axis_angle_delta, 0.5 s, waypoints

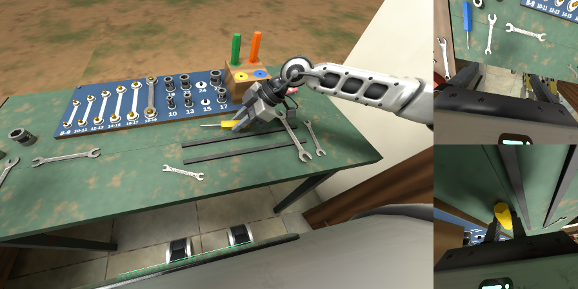R 428 -143 16, 10 57 -82, -99 17 0, 23. L 328 406 216, 0 0 -100, 0 -100 0, 110. Base. Head -12 55. Camera 110 -15 388, 56 -12 -82, -21 -98 0

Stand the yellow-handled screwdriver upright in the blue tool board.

right position: 3.1 -1.2 9.3; rotation: -0.69 -0.59 0.43 31.0; gripper: 0.0
base: 0.0 0.0 0.0
